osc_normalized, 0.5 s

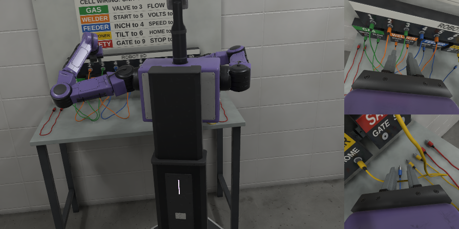R 538 27 908, 66 -26 -71, -37 -93 0, 30. L 388 503 1106, 69 17 -71, 24 -97 0, 30. Base. Camera -1446 -211 1628, 90 16 -41, 15 -99 -6

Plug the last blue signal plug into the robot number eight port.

[0.083, 0.088, -0.254, 0.003, 0.002, -0.103, 0.36, 0.000, 0.000, 0.000, 0.000, 0.000, 0.000, 0.36, 0.000, 0.000, 0.000]
